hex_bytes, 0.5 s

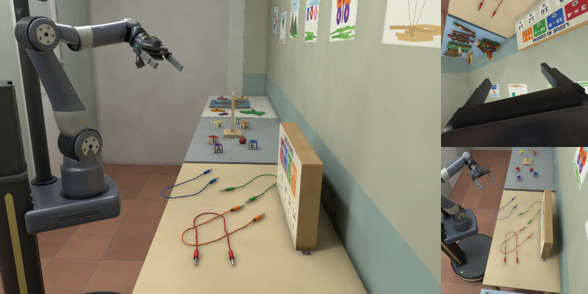R -175 107 1300, 66 50 -56, 58 14 80, 110. Base. Camera 612, 0 29 96, 100 -1 0

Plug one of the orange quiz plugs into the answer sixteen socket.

80480F7F8800800800000BC7D9B6C3
